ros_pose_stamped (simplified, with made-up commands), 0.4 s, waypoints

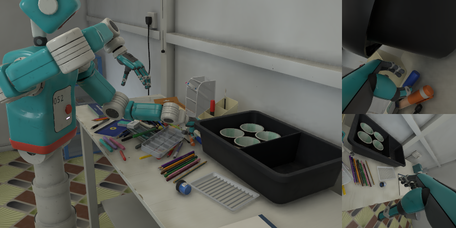R 297 48 292, 0 0 -100, 100 0 0, 63, tips 10 -8 81, 14 69 82, 3 70 83, -8 70 80, -19 69 68. L 425 335 31, 16 32 -93, -76 -56 -32, 25, tips 10 -11 82, 15 -46 83, 4 -46 82, -6 -27 43, -14 -26 39. Camera 666 -821 541, -27 90 -34, 96 29 0
right_pose: {position: {x: 0.2968, y: 0.0478, z: 0.2923}, orientation: {x: 0.707, y: 0.707, z: -0.001, w: 0.000}}
right_gripper: {position: 0.0634}
right_thumb: {thumb_x: 0.0098, thumb_y: -0.0076, thumb_z: 0.0813}
right_index: {index_x: 0.0139, index_y: 0.0694, index_z: 0.0821}
right_middle: {middle_x: 0.0026, middle_y: 0.0698, middle_z: 0.0827}
right_ring: {ring_x: -0.0083, ring_y: 0.0701, ring_z: 0.0803}
right_little: {little_x: -0.0186, little_y: 0.0686, little_z: 0.0676}
left_pose: {position: {x: 0.4245, y: 0.3355, z: 0.0314}, orientation: {x: -0.885, y: 0.430, z: -0.003, w: 0.181}}
left_gripper: {position: 0.0246}
left_thumb: {thumb_x: 0.0098, thumb_y: -0.0114, thumb_z: 0.0822}
left_index: {index_x: 0.0153, index_y: -0.0458, index_z: 0.0826}
left_middle: {middle_x: 0.0042, middle_y: -0.0460, middle_z: 0.0822}
left_ring: {ring_x: -0.0062, ring_y: -0.0265, ring_z: 0.0435}
left_little: {little_x: -0.0137, little_y: -0.0262, little_z: 0.0390}

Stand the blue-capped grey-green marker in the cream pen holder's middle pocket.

right_pose: {position: {x: 0.2969, y: 0.0480, z: 0.2922}, orientation: {x: 0.707, y: 0.707, z: -0.001, w: 0.000}}
left_pose: {position: {x: 0.4297, y: 0.3389, z: 0.0215}, orientation: {x: -0.886, y: 0.432, z: 0.002, w: 0.168}}
left_gripper: {position: 0.0207}
left_thumb: {thumb_x: 0.0098, thumb_y: -0.0149, thumb_z: 0.0822}
left_index: {index_x: 0.0158, index_y: -0.0465, index_z: 0.0829}
left_middle: {middle_x: 0.0042, middle_y: -0.0457, middle_z: 0.0824}
left_ring: {ring_x: -0.0063, ring_y: -0.0265, ring_z: 0.0435}
left_little: {little_x: -0.0135, little_y: -0.0262, little_z: 0.0390}
